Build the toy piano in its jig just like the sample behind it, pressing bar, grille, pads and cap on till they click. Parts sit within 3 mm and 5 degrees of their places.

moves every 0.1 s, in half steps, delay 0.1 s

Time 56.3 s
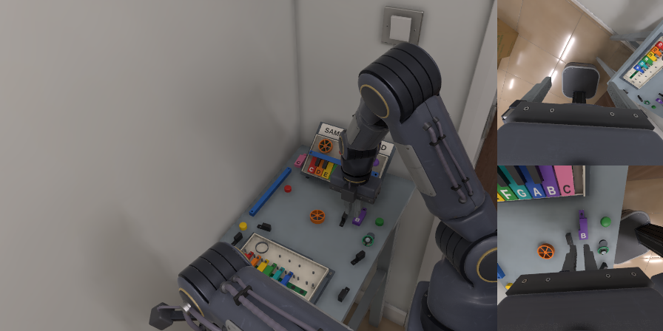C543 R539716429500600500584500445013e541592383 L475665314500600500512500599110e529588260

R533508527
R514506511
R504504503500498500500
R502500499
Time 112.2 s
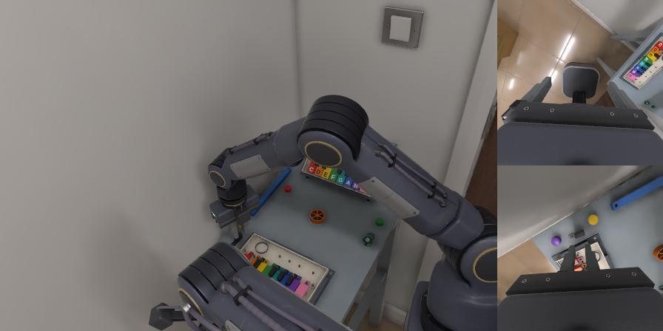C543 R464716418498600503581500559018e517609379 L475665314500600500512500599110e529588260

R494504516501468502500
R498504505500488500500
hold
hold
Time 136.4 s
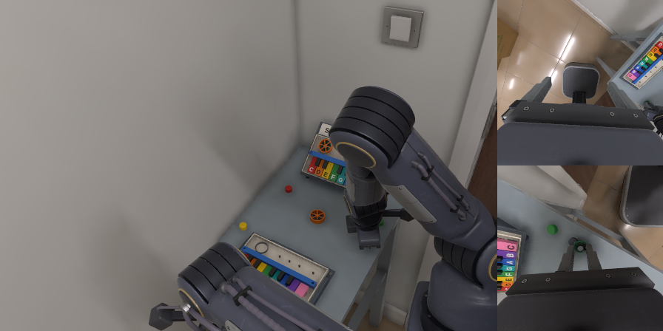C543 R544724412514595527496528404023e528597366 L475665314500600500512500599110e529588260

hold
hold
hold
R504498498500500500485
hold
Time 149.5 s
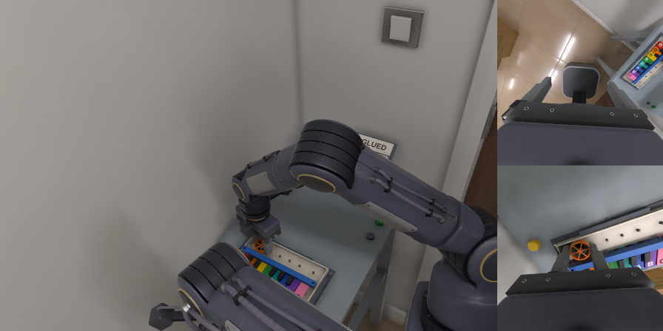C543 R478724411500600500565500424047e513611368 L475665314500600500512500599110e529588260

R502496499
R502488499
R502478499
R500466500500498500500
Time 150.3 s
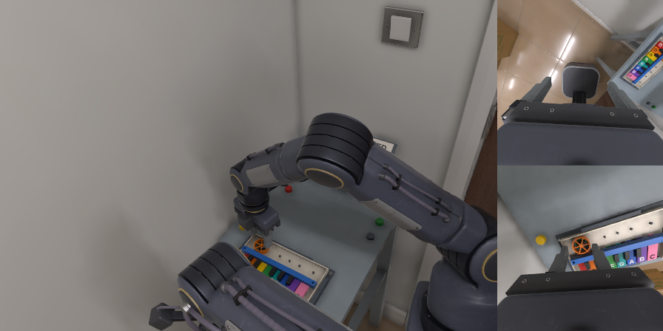C543 R477717412499600502570502429046e516607367 L475664314500600500512500599110e529588260

R479498535517428503500
R479498535521422501500
R477498535521420499500
R477498535522422496500
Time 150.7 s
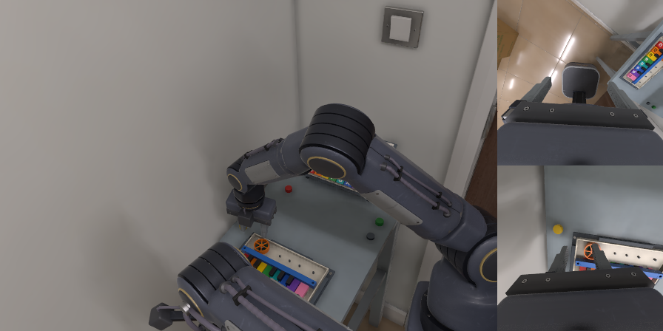C543 R472717420494599513597509478046e518606372 L475665314500600500512500599110e529588260

R476498538522424494500
R478500533521430492500
R482502527519440493500
R490504516513460496500
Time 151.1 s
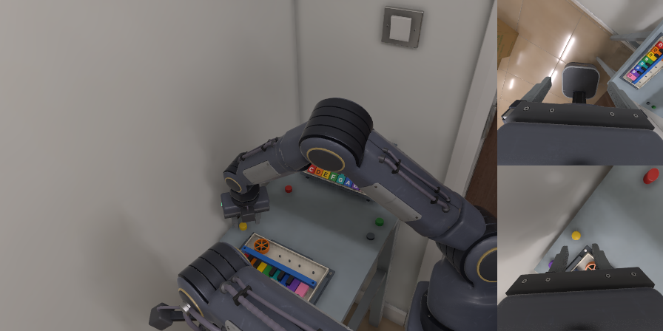C543 R468717426490597522597505525046e518607375 L475665314500600500512500599110e529588260

R497502508507480497500
hold
R500500500500498500500
R502500499
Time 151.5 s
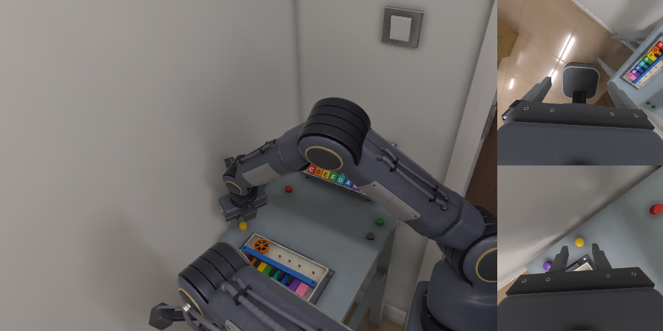C543 R466717429488596526590500543046e517608376 L475665314500600500512500599110e529588260

hold
R502500499500500500485
R500506500
R499514503501502502500
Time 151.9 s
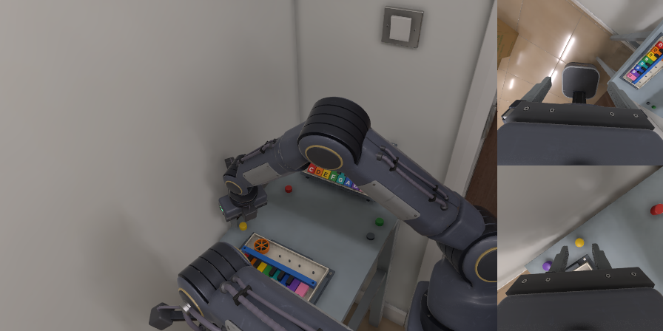C543 R466718429488596526590500544046e517608377 L475665314500600500512500599110e529588260

R498524505
R497530508
R497530508
R498520505
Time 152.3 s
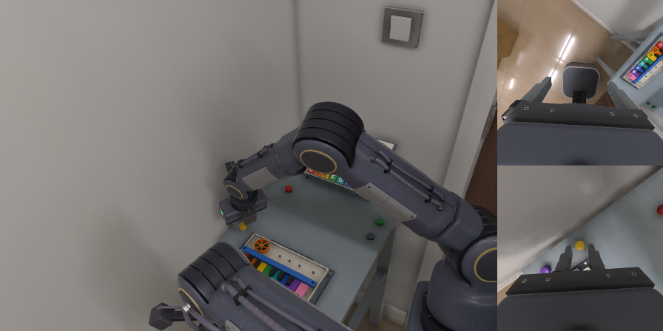C543 R465723430487596526590500543031e515611378 L475665314500600500512500599110e529588260

R500510500
R502502499
hold
hold
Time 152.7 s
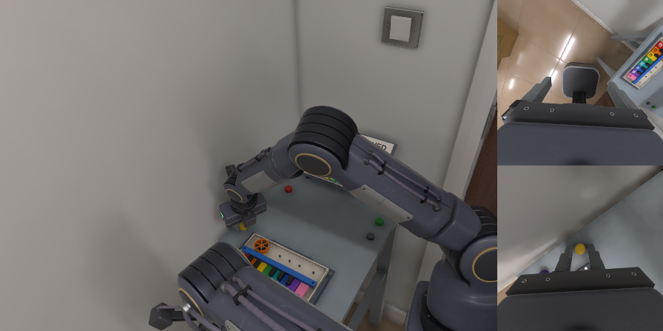C543 R465726431487596526590500543031e513613379 L475665314500600500512500599110e529588260

R502498499502500499479
hold
hold
hold
hold
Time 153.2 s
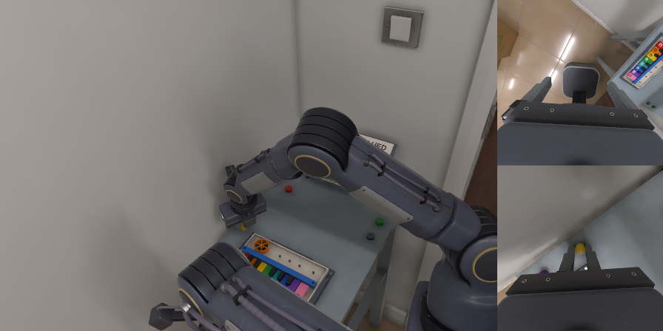C543 R465726431488596527590500543020e513613378 L475665314500600500512500599110e529588260

hold
R502492499
R502482499500498500500
R504468498
R505458496500502500500
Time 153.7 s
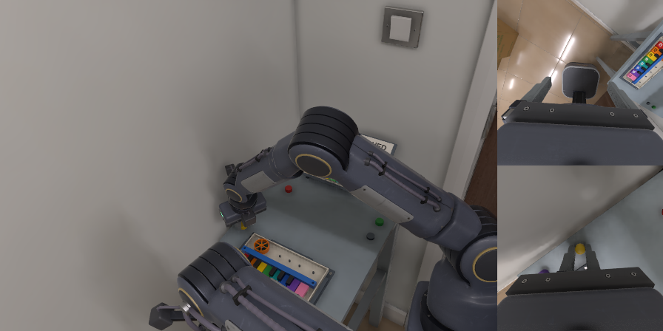C543 R465724431488596527590500543019e514612378 L475665314500600500512500599110e529588260

R516460481500510500500
R536470463498524501500
R556484442497538499500
R574494423497552499500
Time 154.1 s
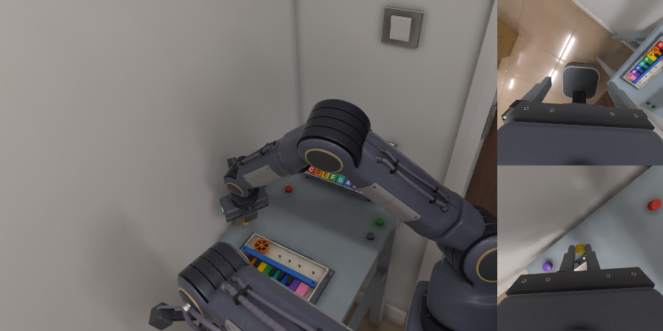C543 R468717427489596527593500536019e517607374 L475665314500600500512500599110e529588260

R584498411499560498500
R587498409502562499500
R581502419502556499500
R568506434502546499500
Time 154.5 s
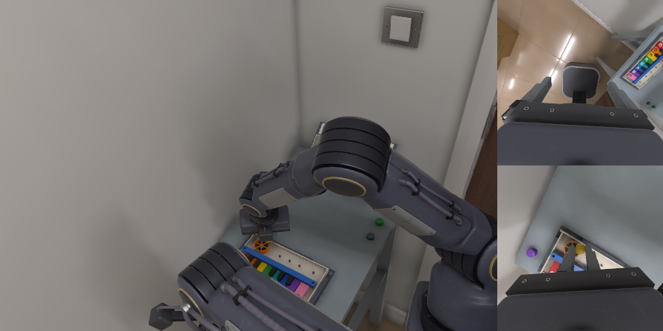C543 R487716408502596529600501491019e522602350 L475665314500600500512500599110e529588260

R545508456502530499500e505510442
R525508474502516499500e499512465
R511506490
R504504498499502498500
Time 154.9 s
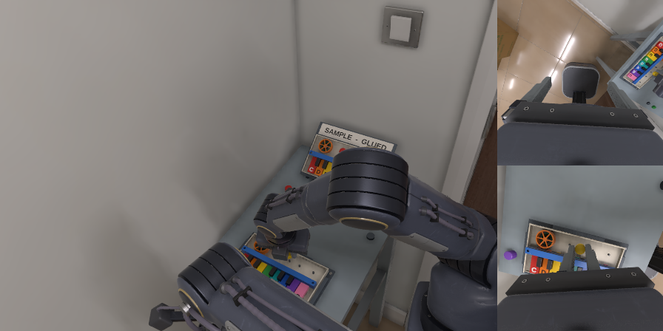C543 R495718400508595529596500473019e523603342 L475665314500600500512500599110e529588260

hold
hold
hold
R500502500499500503500
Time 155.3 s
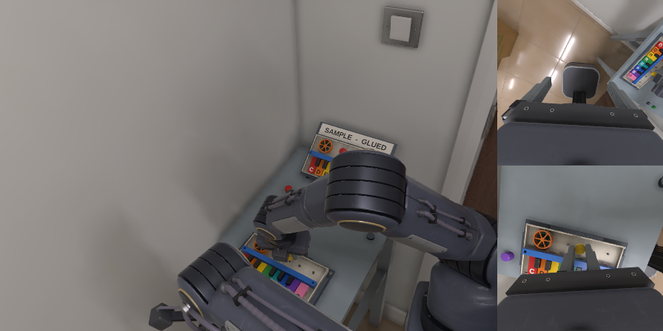C543 R495719400509595529596499472019e522604342 L475665314500600500512500599110e529588260

R500508500
R502512499
R502514499
R500514500
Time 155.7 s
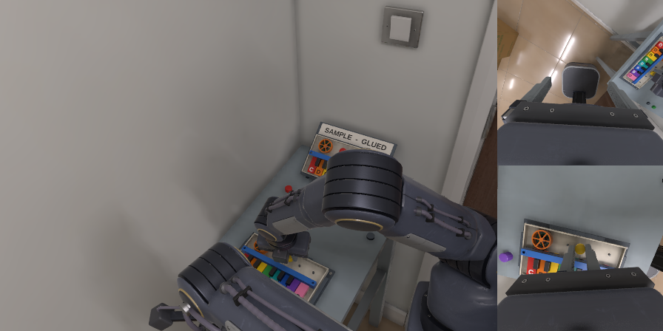C543 R495721400508596528596500472019e521605343 L475665314500600500512500599110e529588260

R500514500
R502514499
R502514499
hold
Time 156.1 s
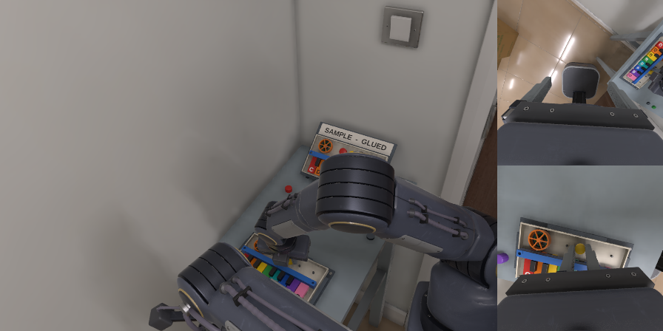C543 R495723400508596528596500472019e519606344 L475664314500600500512500599110e529588260

hold
R502504499
R502500499
hold
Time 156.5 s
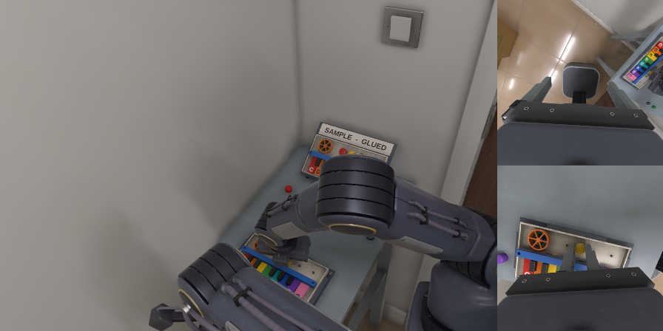C543 R495723400508596529596500472019e519606344 L475665314500600500512500599110e529588260

hold
R502498499
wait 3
R502498499500500500510
R502498499500500500506
hold
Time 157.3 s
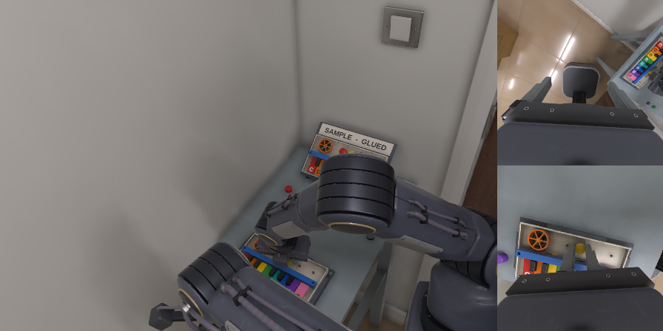C543 R495723400508596528596500472019e519606344 L475665314500600500512500599110e529588260

hold
hold
hold
hold
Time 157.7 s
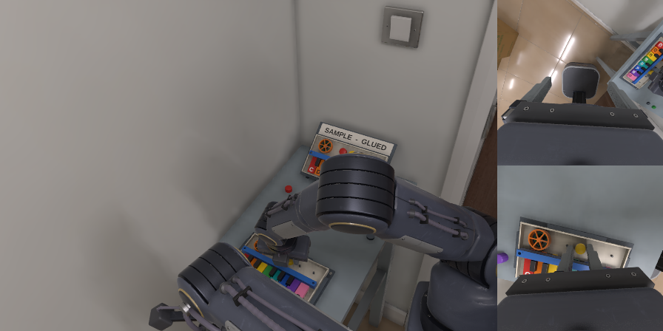C543 R495723400508596528596500472025e519606344 L475665314500600500512500599110e529588260

R502490499
R503480501
R502468504
R502462508498500501500
R502470532494504505500
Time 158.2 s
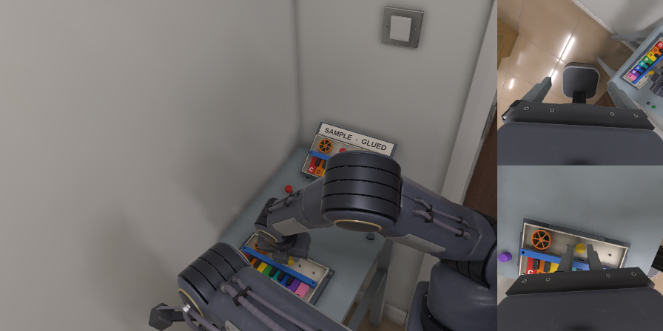C543 R495720400508596528596500472025e522604343 L475665314500600500512500599110e529588260

R504482564488510508500
R505494599483514510500
R507498625477518511500
R508500638475518512500
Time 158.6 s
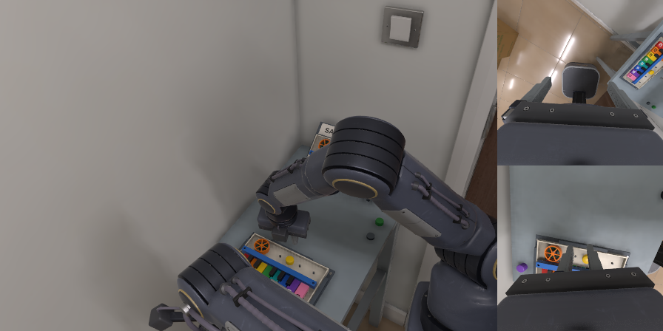C543 R495716412505598520594503466025e524600358 L475665314500600500512500599110e529588260

R509498644475520512500
R509498640475520512500
R509498640475520512500
R508502618478518510500
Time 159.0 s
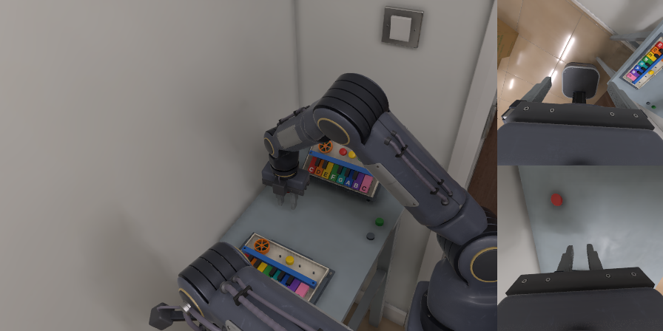C543 R496716442498600502588502453025e525605389 L475665314500600500512500599110e529588260

R507506594482514509500
R505508557489508505500
R503508525495504503500
R500504504
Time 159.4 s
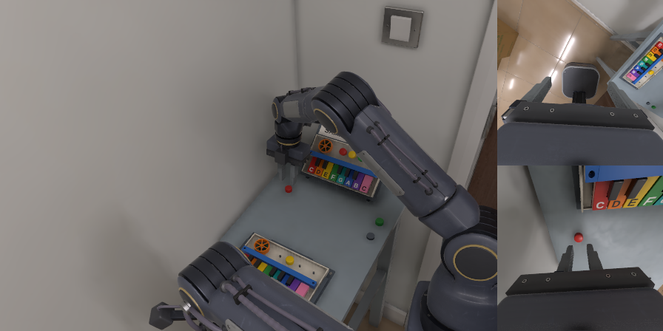C543 R498717462492599488583500444025e526616407 L475665314500600500512500599110e529588260

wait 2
R502498499
hold
R501502497502500499505
R500508496
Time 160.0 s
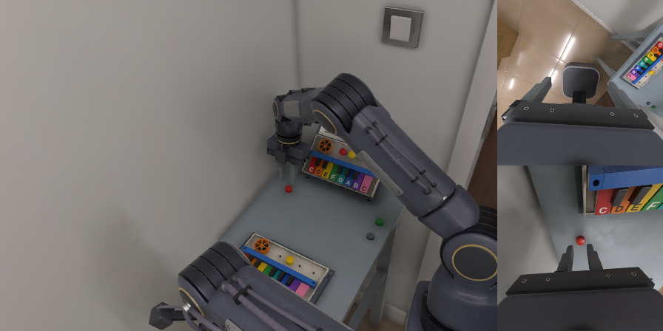C543 R497718463492599488583500444025e526617408 L475665314500600500512500599110e529588260

R502518495
R502528495
R501532493
R499528494
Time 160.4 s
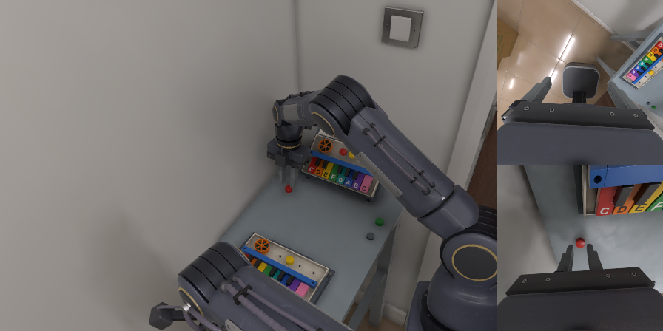C543 R497723462492599488583500444026e524620409 L475665314500600500512500599110e529588260

R500516496
R501506497
hold
hold
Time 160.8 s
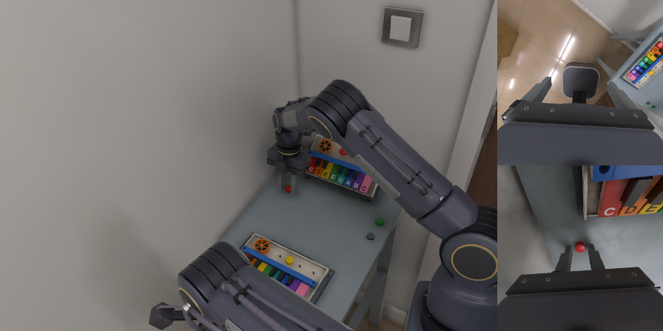C543 R497726462492599488583500444030e524621409 L475665314500600500512500599110e529588260

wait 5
R501496497
hold
hold
hold
R501498497502500499479
hold
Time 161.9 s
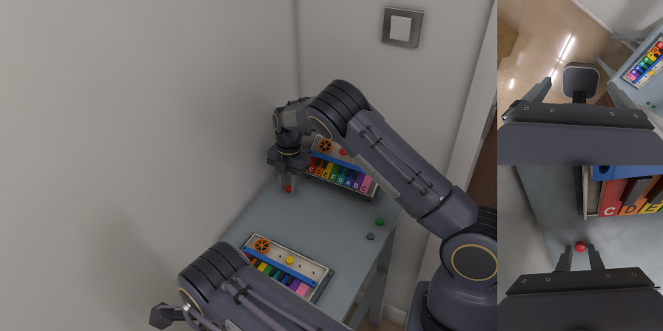C543 R497726462492599488583500444030e524621409 L475665314500600500512500599110e529588260

R501498497500500500500
hold
R502498499
hold
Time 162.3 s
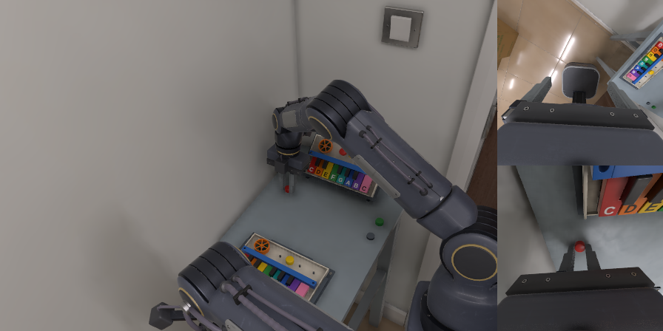C543 R497726462492599489583500444020e523621409 L475665314500600500512500599110e529588260

R502494499
R501484497
R501470497500502500500e498488487
R501458493
R499458479500506500500
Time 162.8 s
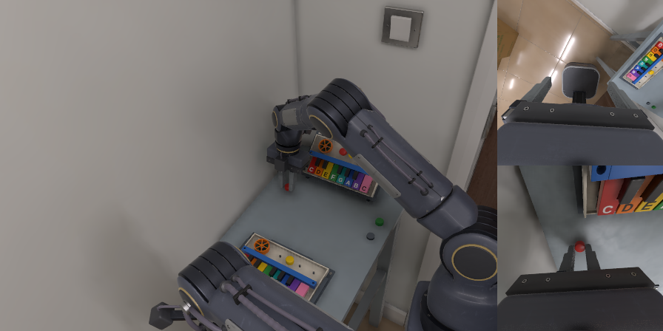C543 R497723462492599489582500443020e524620408 L475664314500600500512500599110e529588260

R495468453502516499500
R490480423502528499500
R484490392502538499500
R482496375500544500500
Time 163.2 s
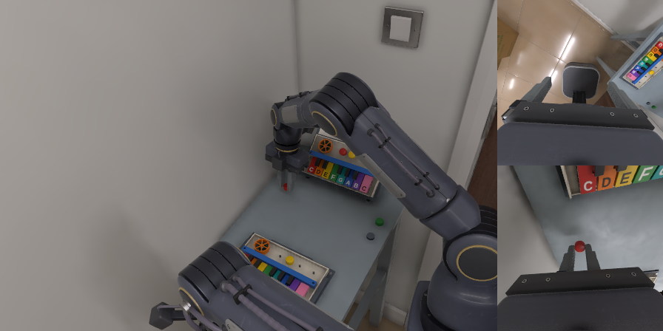C543 R495717450491599491573500432020e524609396 L475665314500600500512500599110e529588260

R481498367500546500500
R480498365500548500500
R480498365500548500500e496472400
R484500379498544501500e497482406
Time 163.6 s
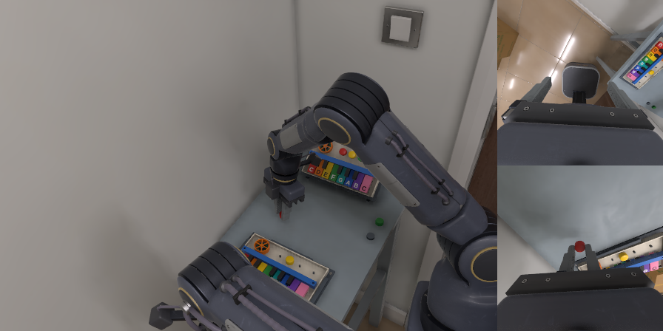C543 R491717426489599494551501414020e525602382 L475665314500600500512500599110e529588260

R487504398498536501500
R491508426500526500500
R494508459500514500500
R499506483498506501500
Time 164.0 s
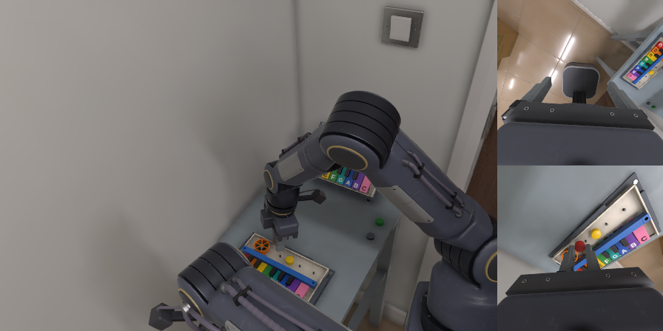C543 R488718405487599497526500403020e524599366 L475665314500600500512500599110e529588260

hold
R502500499
hold
hold
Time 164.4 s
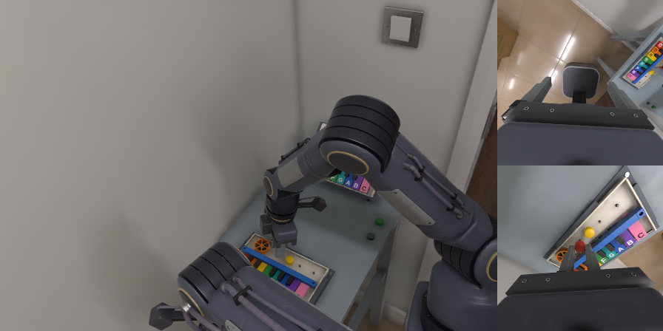C543 R488719403487599497523500403020e524600365 L475665314500600500513500599110e529588260

R502504499
R502508499501500502500
R502512499
R502514499
